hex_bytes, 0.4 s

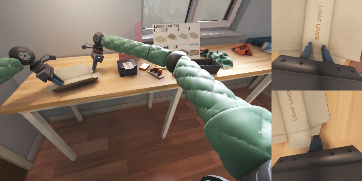R -304 390 707, -36 91 -21, -52 0 86, 0. L -453 396 536, 38 91 19, 45 0 -89, 34. Base. Camera 412, 0 64 77, 100 0 0

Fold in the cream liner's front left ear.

8846B58157EC7F480BFF77FC8027FC800800800AF8800800800
